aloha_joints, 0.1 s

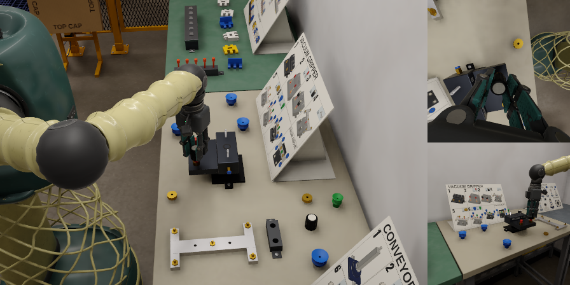R joints 122 39 62 125 -73 -71 -169, 576 -87 127, 0 0 -100, -91 40 0, 28. Torso joints 593. Camera 728 -1095 1017, -7 76 -65, 100 7 -3
[2.126, 0.689, 1.088, 2.185, -1.279, -1.248, -2.951, 0.25, 0.593]

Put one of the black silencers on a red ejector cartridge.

[2.119, 0.687, 1.086, 2.187, -1.289, -1.243, -2.945, 0.00, 0.593]
